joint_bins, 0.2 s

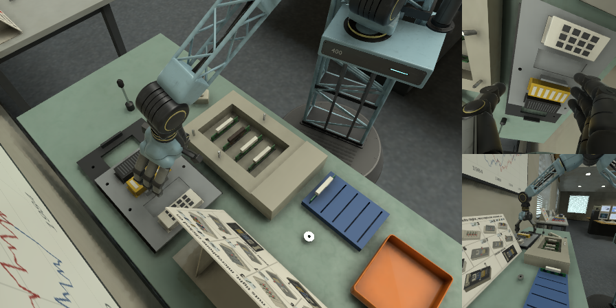R joints 13 45 -10 80 -5 51 -16, 799 -314 121, -1 -20 -98, 100 -2 -1, 129, tips 0 -78 177, 30 75 178, 0 74 179, -30 75 178. Torso joints 480. Base. Camera 1115 100 899, -46 -30 -84, -50 87 -3

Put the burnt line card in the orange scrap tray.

143 107 147 162 124 110 77 192 128 130 128 128 122 128 128 122 128 128 122 128 128 128 128 128
